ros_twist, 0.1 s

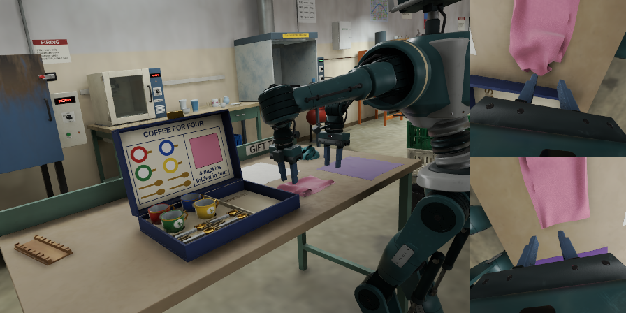R 350 37 74, 1 11 -99, 100 -6 1, 40. L 372 267 74, 0 -12 -99, -100 5 0, 40. Base. Camera -376 1125 449, 75 -62 -24, -66 -75 -10

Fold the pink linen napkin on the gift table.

right_twist: {linear: {x: 0.005, y: 0.011, z: -0.017}, angular: {x: 0.04, y: 0.00, z: 0.00}}
right_gripper: {position: 0.045}
left_twist: {linear: {x: 0.000, y: -0.001, z: -0.014}, angular: {x: 0.00, y: 0.00, z: 0.00}}
left_gripper: {position: 0.045}
cmd_vel: {linear: {x: 0.000, y: 0.000}, angular: {z: 0.00}}
